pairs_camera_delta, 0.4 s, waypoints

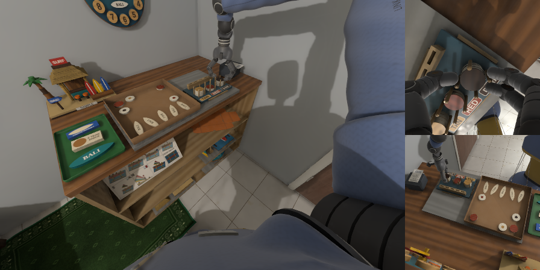R 110 -349 833, 0 66 75, 95 24 -21, 48, tips 0 -36 159, 15 34 160, -15 35 161. Base. Camera 454, 0 -67 -74

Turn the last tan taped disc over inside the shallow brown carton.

position x=-41 y=-15 z=-36 rotation rx=+0.3 ry=-2.9 rz=-3.0 grip=+1 thumb thumb_x=+0 thumb_y=+0 thumb_z=+0 index index_x=+0 index_y=+0 index_z=+0 middle middle_x=+0 middle_y=+0 middle_z=+0 | base forward=+0 left=+0 turn_left=+0.0
